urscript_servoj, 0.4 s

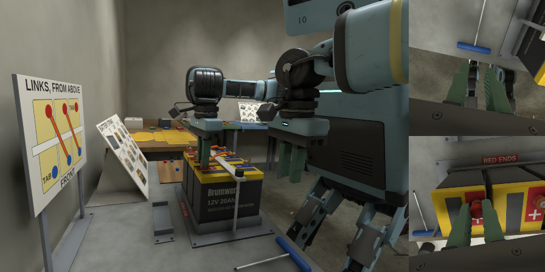R joints 118 26 -92 95 90 -88 70, 519 -98 184, 0 0 -100, -3 -100 0, 16. L joints 130 32 -102 116 100 -81 73, 416 105 208, -5 0 -100, -16 -99 1, 22. Torso joints 396. Base. Camera 751 364 352, -44 -88 -19, -90 44 5
servoj([2.0547, 0.4578, -1.6011, 1.6514, 1.5702, -1.5419, 1.2189]) # right
rq_move(219) # right
servoj([2.2700, 0.5604, -1.7725, 2.0297, 1.7505, -1.4172, 1.2713]) # left
rq_move(204) # left
set_torso([0.396])
set_base([0.000, 0.000, 0.0000])

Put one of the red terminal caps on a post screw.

rq_move(184) # right
